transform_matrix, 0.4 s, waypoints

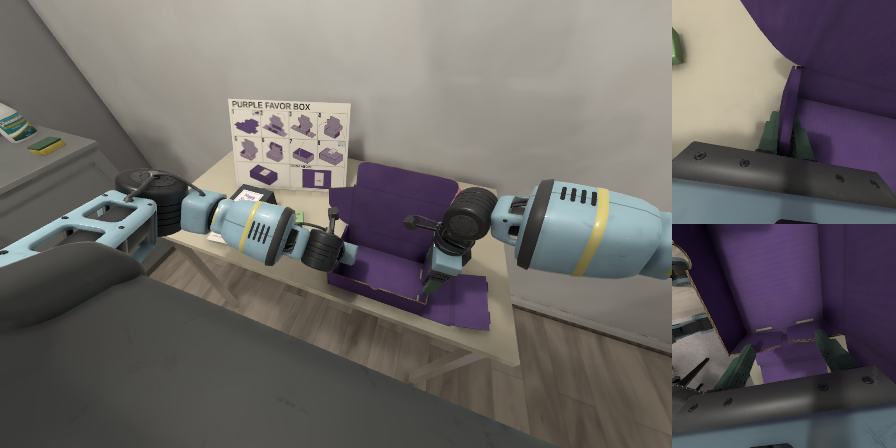R 484 -98 85, 0 1 -100, 100 2 0, 84. L 510 133 32, 60 -2 -80, -2 -100 1, 14. Base. Head 20 50. Camera 160 26 573, 61 22 -76, 34 -94 0
right matrix: -0.017 1.000 -0.001 0.484 1.000 0.017 0.014 -0.098 0.014 0.000 -1.000 0.085; gripper: 0.084
left matrix: 0.799 -0.016 0.601 0.510 -0.005 -1.000 -0.021 0.133 0.601 0.014 -0.799 0.032; gripper: 0.014
base: 0.000 0.000 0.000
head: 0.351 0.871

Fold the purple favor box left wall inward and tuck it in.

right matrix: -0.019 1.000 -0.006 0.481 1.000 0.019 0.006 -0.100 0.006 -0.006 -1.000 0.070; gripper: 0.085
left matrix: 0.797 -0.024 0.604 0.511 -0.012 -1.000 -0.024 0.133 0.604 0.011 -0.797 0.033; gripper: 0.029
